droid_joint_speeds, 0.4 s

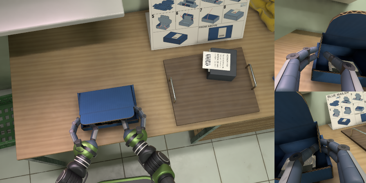R joints -18 -12 62 147 -40 -54, 488 -100 99, 98 -4 -20, -6 -99 -10, 0, tips 0 -7 144, 12 7 146, -12 7 146. L joints -21 -18 71 148 -33 -53, 464 100 108, 97 5 -23, 6 -100 7, 16, tips 0 17 145, 12 -16 147, -12 -16 147. Torso joints 798. Base. Camera 212 -87 1354, 27 -3 -96, -12 -99 0

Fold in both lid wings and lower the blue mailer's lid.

[0.00, 0.00, 0.00, 0.00, 0.00, 0.00, 1.00, 0.000, 0.000, 0.000, 0.000, 0.000, 0.000, 0.000, 0.000, 0.000, 0.63, -0.20, 0.60, -1.98, -0.16, 2.00, 0.88, 0.000, 0.000, 0.000, 0.000, 0.000, 0.000, 0.000, 0.000, 0.000, 0.000, 0.000, 0.000, 0.000]
